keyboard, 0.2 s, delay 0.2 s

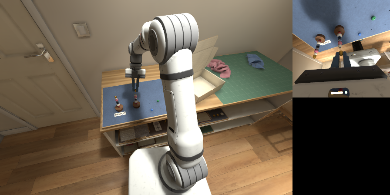R -65 494 471, -5 86 -50, 100 0 -9, 11. Camera 1456, 0 77 64, 100 0 0

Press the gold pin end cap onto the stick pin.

> x11
